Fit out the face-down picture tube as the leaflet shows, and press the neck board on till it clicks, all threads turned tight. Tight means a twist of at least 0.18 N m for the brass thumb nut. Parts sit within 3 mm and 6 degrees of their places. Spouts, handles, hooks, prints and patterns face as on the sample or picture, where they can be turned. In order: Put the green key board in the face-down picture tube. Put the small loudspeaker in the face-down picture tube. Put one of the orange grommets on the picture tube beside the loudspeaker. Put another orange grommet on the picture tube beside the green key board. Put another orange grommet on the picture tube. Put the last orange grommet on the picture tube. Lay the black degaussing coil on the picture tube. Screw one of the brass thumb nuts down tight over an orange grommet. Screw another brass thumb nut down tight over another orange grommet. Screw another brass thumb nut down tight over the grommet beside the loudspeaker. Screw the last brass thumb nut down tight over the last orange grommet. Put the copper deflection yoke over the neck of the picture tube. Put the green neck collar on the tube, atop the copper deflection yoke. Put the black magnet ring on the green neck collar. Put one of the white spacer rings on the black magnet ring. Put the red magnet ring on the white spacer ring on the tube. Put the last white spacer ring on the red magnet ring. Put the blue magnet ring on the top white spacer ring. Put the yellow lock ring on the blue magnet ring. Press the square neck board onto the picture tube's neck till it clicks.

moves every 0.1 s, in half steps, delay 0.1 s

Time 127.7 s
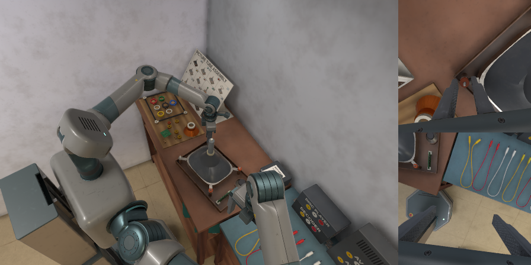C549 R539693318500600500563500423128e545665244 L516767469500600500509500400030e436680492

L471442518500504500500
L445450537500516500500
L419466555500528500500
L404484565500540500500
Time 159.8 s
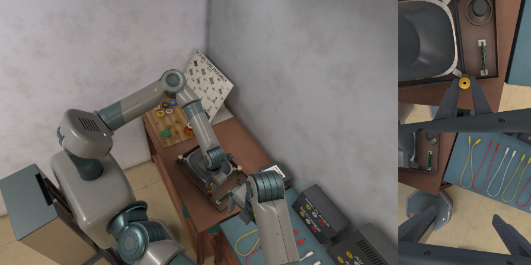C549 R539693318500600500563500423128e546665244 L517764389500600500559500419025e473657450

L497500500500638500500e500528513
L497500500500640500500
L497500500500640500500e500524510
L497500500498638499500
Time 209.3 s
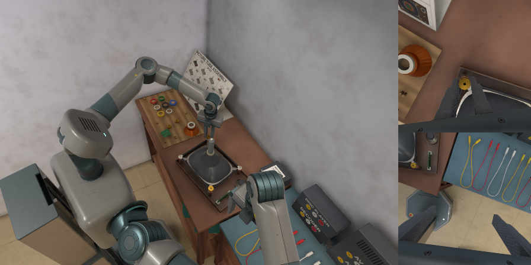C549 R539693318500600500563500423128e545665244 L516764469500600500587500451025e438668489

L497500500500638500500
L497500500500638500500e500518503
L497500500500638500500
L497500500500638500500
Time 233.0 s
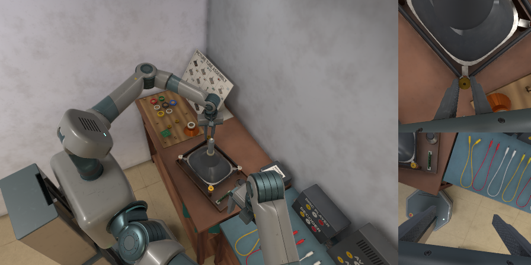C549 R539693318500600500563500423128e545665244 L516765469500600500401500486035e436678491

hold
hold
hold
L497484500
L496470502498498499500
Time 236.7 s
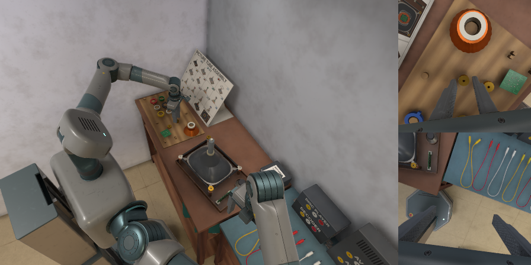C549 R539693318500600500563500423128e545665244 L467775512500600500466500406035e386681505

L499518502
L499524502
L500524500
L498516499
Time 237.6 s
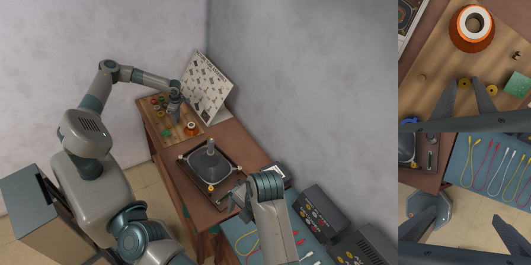C549 R539693318500600500563500423128e545665244 L467780513500600500466500406035e387683505

hold
hold
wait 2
L500484500500500500490
L501468498
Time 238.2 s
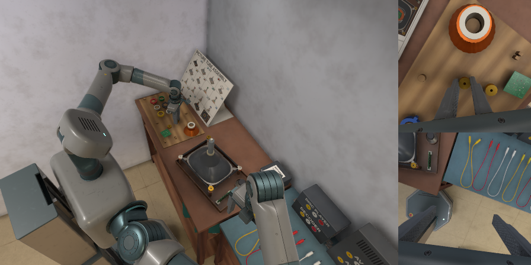C549 R539693318500600500563500423128e545665244 L467780512500600500466500406025e388683505

L507442490500496500500
L517424478500492500500e507462498
L538414456500482500500e528458496
L558416439500472500500e552458494
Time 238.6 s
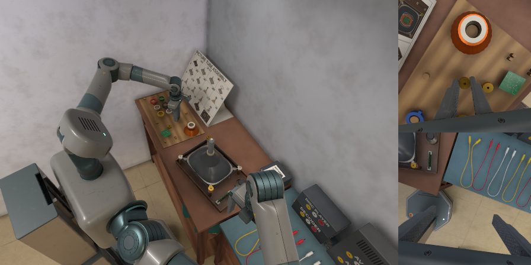C549 R539693318500600500563500423128e545665244 L469772511500600500468500405025e387680505

L572430424500462500500e567460490
L574444421500456500500
L577456417500454500500
L578462416498452499500
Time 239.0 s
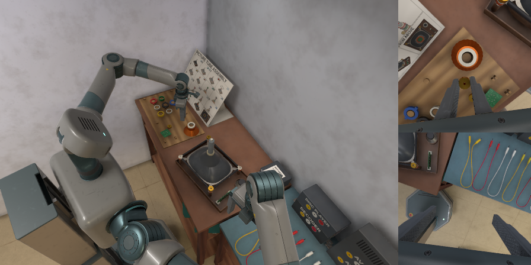C549 R539693318500600500563500422128e545665244 L480759500500600501488501401025e397672504

L579468414498452499500e592476477
L580474413498452499500
L580478413500454500500
L580482413500454500500
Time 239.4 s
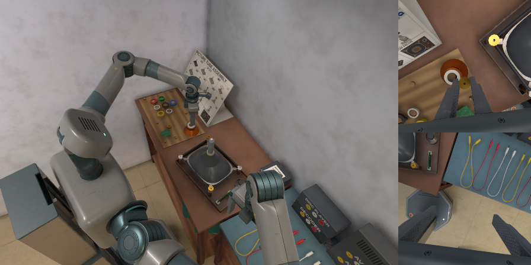C549 R539692318500600500563500423128e545665244 L494753485500600500517500401025e412668500

L580486413500452500500e598488459
L581490411500452497500e596488455
L581492411500452497500e594490451
L580492413500454497500e595496446
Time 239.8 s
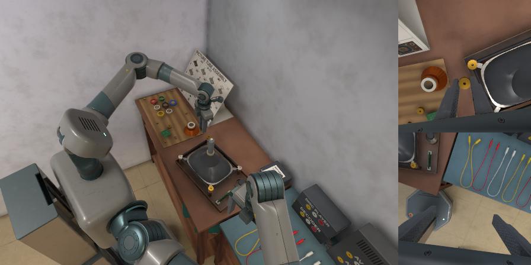C549 R539693318500600500563500423128e545665244 L511751467499600500548501412025e434665491

L580494413500454500500e594500441
L582498414500454500500e593502435
L581502411500452500500e593504429
L580504413500452497500e589506427
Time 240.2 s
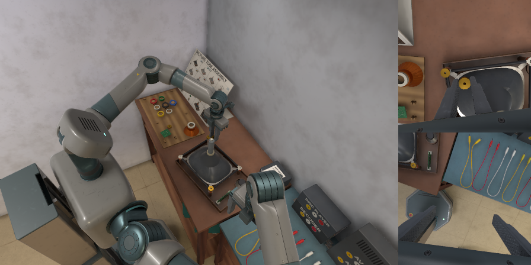C549 R539693318500600500563500423128e545665244 L524750454499600500568501426025e446664483

L580506413500452497500e585510423
L580508413500454497500e584514418
L584512411501456498500
L585516409501460498500
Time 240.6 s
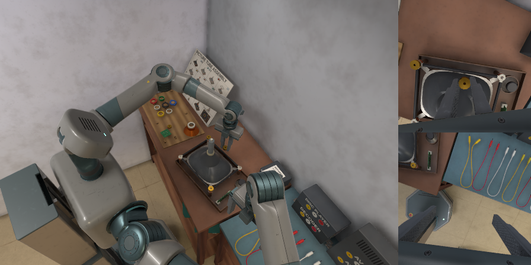C549 R539693318500600500563500423128e545665244 L538752439499600500586501449025e461665470

L579524414501470498500
L565530426500482497500
L543532452500492497500
L520530477
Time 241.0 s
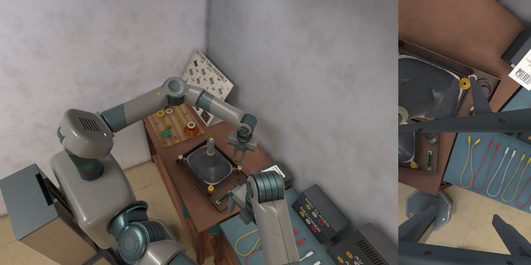C549 R539693318500600500563500422128e545665244 L553756424499600500594501467025e475671453

L505518494e509510484
Le503502492
L497500500
hold
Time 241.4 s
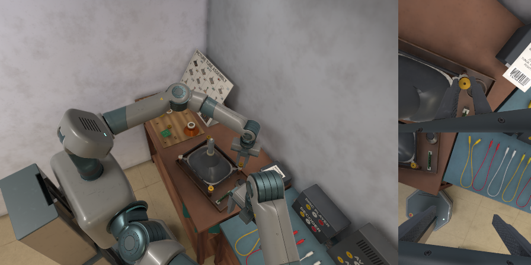C549 R539693318500600500563500423128e546665244 L555760421500600500595500468025e477673450

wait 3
L496498502
hold
L496498502
hold
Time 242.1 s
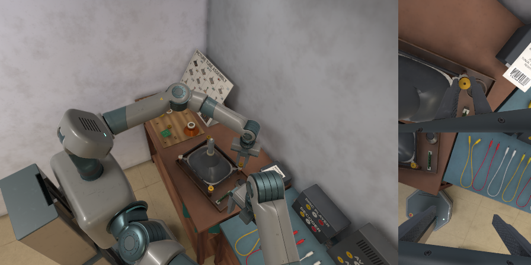C549 R539693318500600500563500423128e545665244 L555760421500600500595500468025e477673450

hold
L497502500
L497506500
L497512500
L497512500
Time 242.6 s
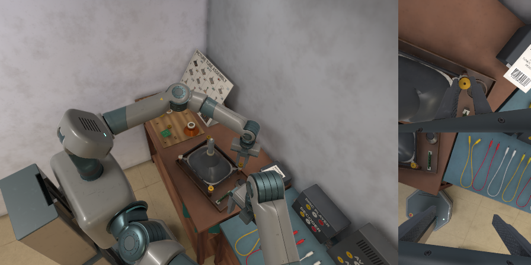C549 R539693318500600500563500423128e545665244 L555761421500600500595500468025e477674450

L497512500
L497510500
hold
L497502500
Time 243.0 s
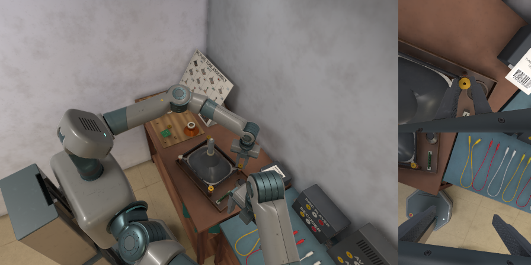C549 R539693318500600500563500423128e545665244 L555764421500600500595500468025e478676450

hold
hold
L497500500500532500500
L497500500500568500500
L497500500500604500500e501514498
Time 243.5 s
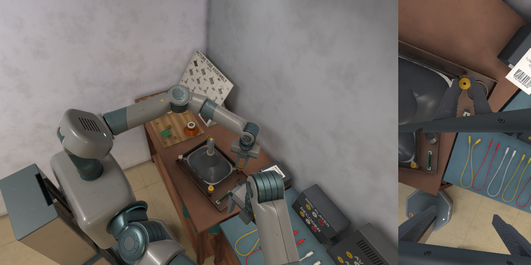C549 R539693318500600500563500423128e545665244 L555764421500600500591500459025e477677450

L497500500500624500500
L497500500500634500500
L497500500500636500500e500518500
L497500500500638500500
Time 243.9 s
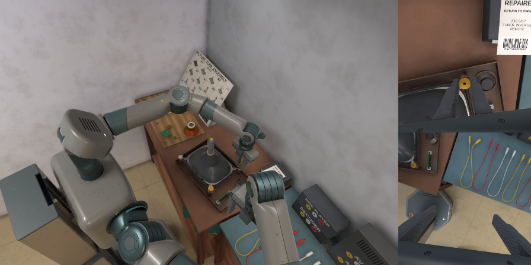C549 R539693318500600500563500423128e546665244 L555764421500600500550500413025e477678450

L497500500500638500500e502512497
L497500500500638500500
L497500500500638500500
L497500500500638500500e502514497
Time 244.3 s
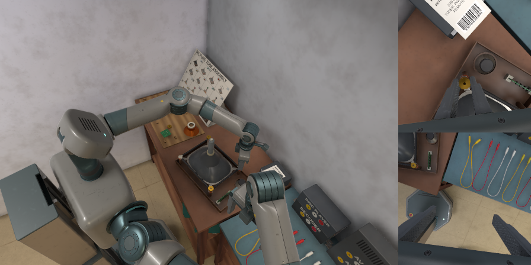C549 R539693318500600500563500423128e545665244 L555764421500600500470500405025e477680451

L497500500498638499500
L497500500500638500500e502512497
L497500500500638500500
L497500500500638500500e504512495
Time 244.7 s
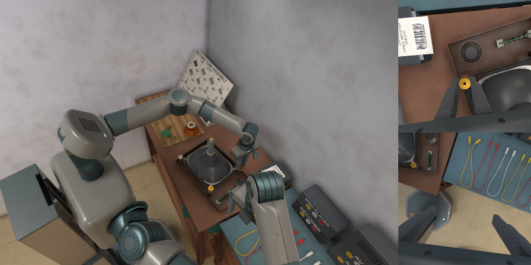C549 R539693318500600500563500422128e546665244 L555764421500600500409500459025e477682452

L497500500500638500500
L497500500500638500500e500508497
L496500502500638500500
L496500502500638500500
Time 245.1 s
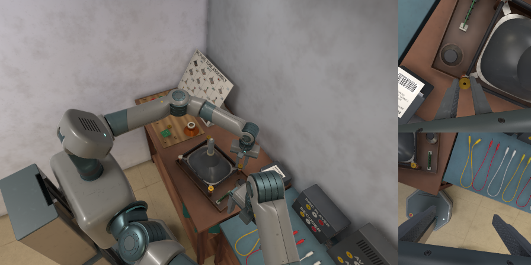C549 R539693318500600500563500423128e546665244 L555764421500600500413500549025e477684452

L496500502500636500500e505512496
L496500502500624500500
L496500502500608500500
L496500502500570500500
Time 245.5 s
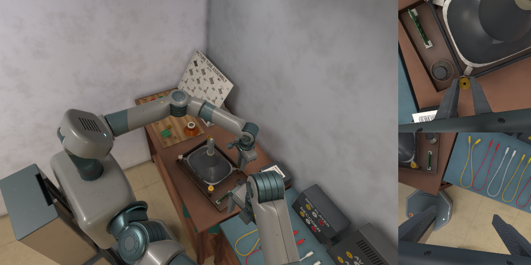C549 R539693318500600500563500422128e545665244 L555764421500600500466500594025e476685452

L496500502500536500500
hold
hold
hold
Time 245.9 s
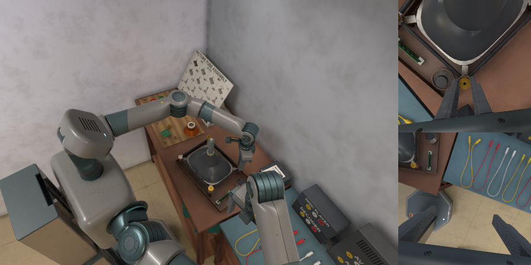C549 R539693318500600500563500423128e546665244 L555764421500600500497500600025e476686453

L496500502500460500510e505496494
L496500502500420500509
L497500500500386500500e505494494
L497498498500372500500
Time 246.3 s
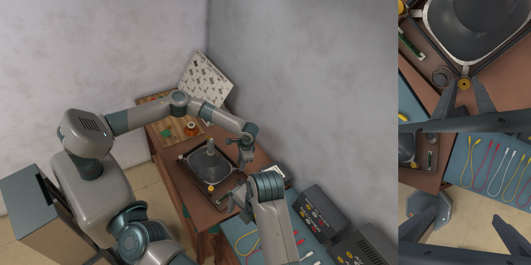C549 R539693318500600500563500423128e545665244 L555764421500600500478500597034e476685453

Re500504500 L497496498500364500500e504494491
L497496498500362500500
L497496500500362500500e502492494
L497496500500362500500
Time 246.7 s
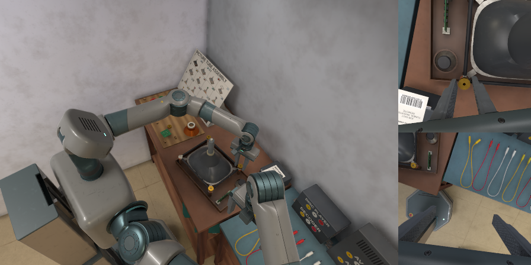C549 R539693318500600500563500422128e545665244 L555764421500600500415500552034e476684452

L497496500500362500500
L497498500500362500500e503492492
L497498500500362500500
L497498500500362500500
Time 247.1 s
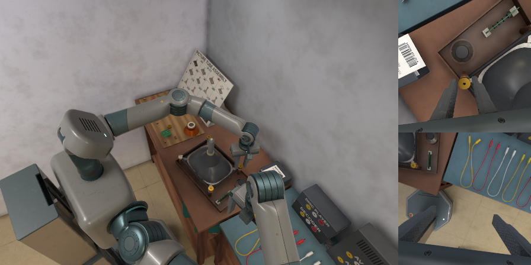C549 R539693318500600500563500422128e545665244 L555764421500600500404500472034e477683452

L497498500500362500500e503494492
L497496500500364500500
L497496500500364500500
L496498499500362500500e504490491
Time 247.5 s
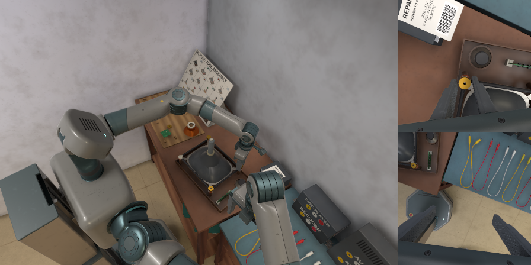C549 R539693318500600500563500423128e545665244 L555764421500600500466500406034e477680452

L497498500500362500500
L497498500500362500500
L497498500500362500500e506492489
L497498500500362500500
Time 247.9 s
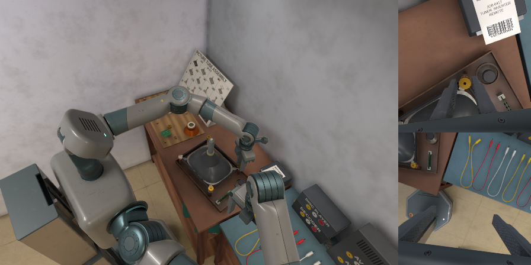C549 R539693318500600500563500423128e545665244 L555764421500600500546500411034e477678451

L497496500500362500500
L497498500500362500500e503488490
L497496500500362500500
L497496500501364498500
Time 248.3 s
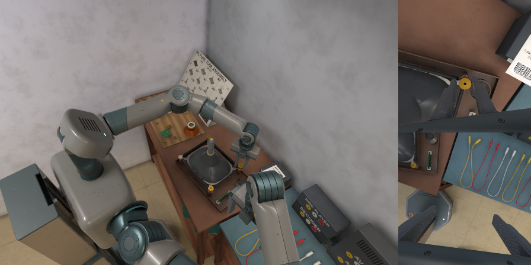C549 R539693318500600500563500423128e545665244 L555764421499600500594501465034e478677450

L497496500501370498500e506490489
L497498500500384500500
L497498500500422500500
L496498499500468500485
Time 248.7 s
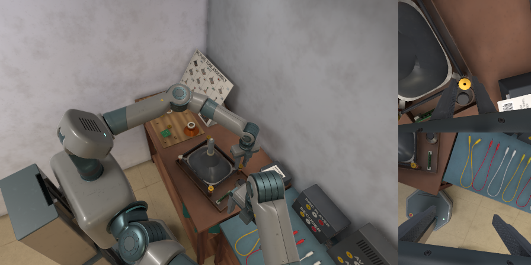C549 R539693318500600500563500423128e545665244 L555764421499600500588501548034e478674448

L496498499500528500500
L496498499498576499500e502510501
L497498500498612499500
L497498500498628499500
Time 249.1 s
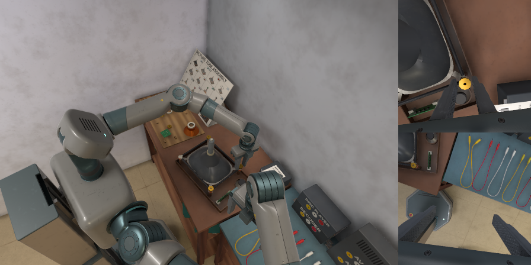C549 R539693318500600500563500423128e545665244 L555764421499600500595501531034e478674449

L497500500500634500500e503522500
L497500500500636500500
L497500500500638500500e501518498
L497500500500638500491
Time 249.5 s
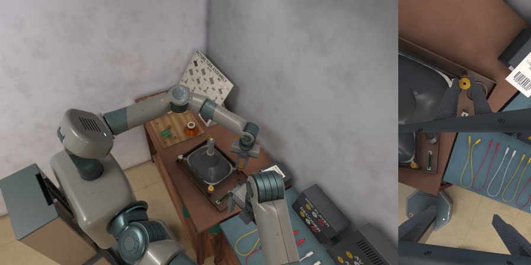C549 R539693318500600500563500422128e545665244 L555764421500600500588500453024e477677450

L496500502500638500500e500514500
L496500502500638500500
L496500502500638500500
L496500502500638500500e500516500
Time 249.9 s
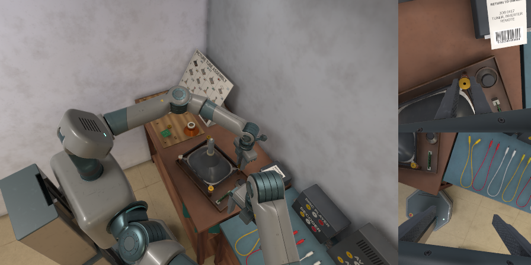C549 R539693318500600500563500423128e545665244 L555764421500600500534500406024e477679451

L496500502500638500500
L496500502500638500500
L496500502500638500500e502512497
L496500502500638500500
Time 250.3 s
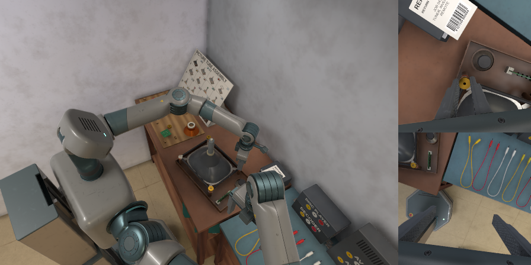C549 R539693318500600500563500422128e545665244 L555764421500600500444500417024e477681452

L496500502500638500500
L496500502500638500500e502510497
L496500502500638500500
L496500502500636500500
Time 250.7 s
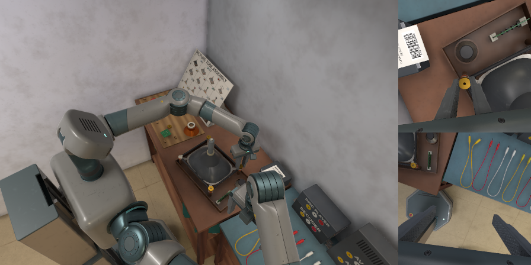C549 R539693318500600500563500422128e545665244 L555764421500600500403500476024e477683452

L496500502500636500500e504514495
L496500502500638500500
L496500502500638500500e505508494
L496500502500636500500
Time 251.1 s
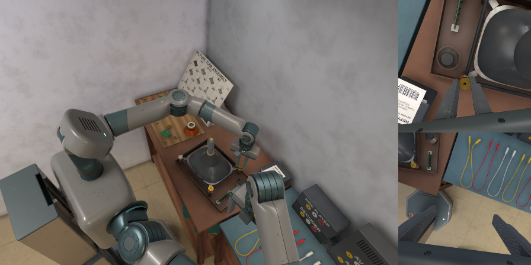C549 R539693318500600500563500423128e545665244 L555764421500600500417500555024e477684452

L496500502500632500500
L496500502500618500500e508508493
L496500502500582500500
hold
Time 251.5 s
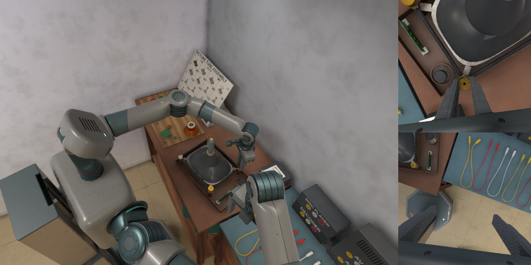C549 R539693318500600500563500423128e545665244 L555764421500600500488500599024e477685452

hold
hold
hold
L497500500500460500510
